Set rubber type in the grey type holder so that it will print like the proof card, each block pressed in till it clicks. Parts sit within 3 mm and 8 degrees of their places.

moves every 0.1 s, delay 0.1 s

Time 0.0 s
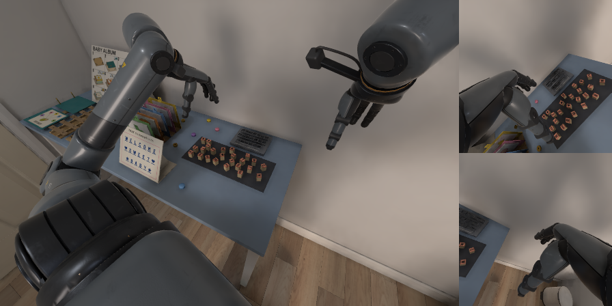C546 R560560329500600500565500576096t517487622i529606624m506607625r482607621e604524244 L478571374500600501434501424096t517513622i529394623m506393625r482393621e409583315

hold
R500497500 L500497500
R500491500e500491500 L500491500e500491500
R500483500e500482500 L500483500e500483499
R500477499e500477500 L500477499e500477500
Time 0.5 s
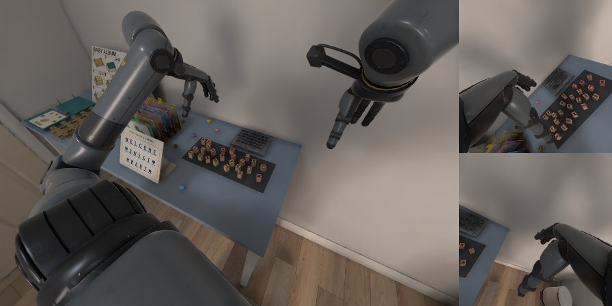C546 R560559329500600500565500576096t517487622i529606624m506607625r482607621e604524244 L478571374500600501434501424096t517513622i529394623m506393625r482393621e409583315

R500473499e499477500 L500473499e500476502
R500475500e499478500 L500475500e500477502
R500478500e500479500 L500478500e500479501
R500480500e500480500 L500480500e500480500
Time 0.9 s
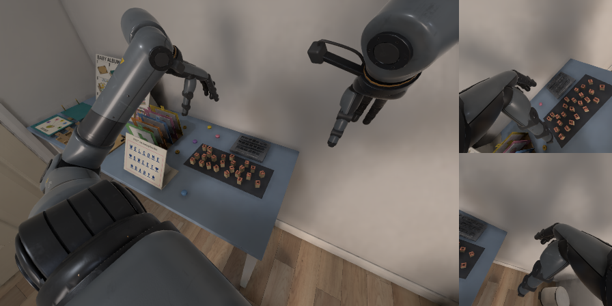C546 R560558329500600500565500576096t517487622i529606624m506607625r482607621e604523244 L478569374500600501434501425096t517513622i529394623m506393625r482393621e409582316

R500482500e500481500 L500482500e500481499
R500489499e501484500 L500488500e499485496
hold
R500500500
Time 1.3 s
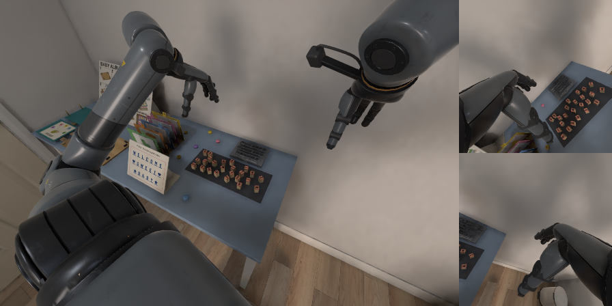C546 R560560329500600500565500576096t517487622i529606623m506607625r482607621e604524244 L478571374500600501434501424096t517513622i529394623m506393625r482393621e409583315

hold
hold
R500499500
hold
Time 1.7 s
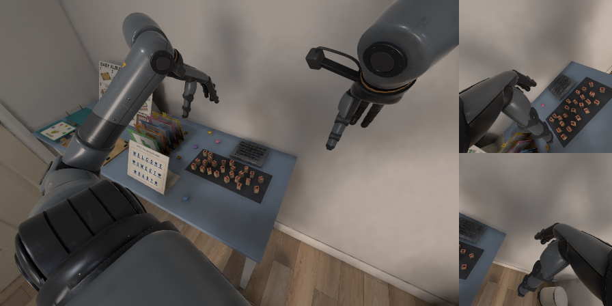C546 R560560329500600500565500576096t517487622i529606623m506607625r482607621e604524244 L478571374500600501434501425096t517513622i529394623m506393625r482393621e409583315

Lm500513500r500505501
Lm500539491r502527499
Li500501500m500556469r505559478
Lm500546455r504558453
